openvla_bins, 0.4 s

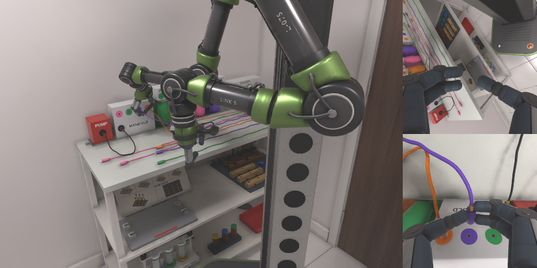R -283 -98 1399, -11 83 54, -75 29 -59, 6, tips 0 -10 127, 12 13 130, -12 13 131. L -12 46 852, 22 45 86, -16 89 -43, 21, tips 0 20 130, 12 -18 131, -12 -18 131. Base. Camera 591, -4 -92 -40

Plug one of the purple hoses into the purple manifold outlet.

119 122 142 129 129 130 0 128 128 128 128 128 128 128 128 128 128 128 128 128 128 128 43 128 128 128 128 128 128 128 128 128 128 128 128
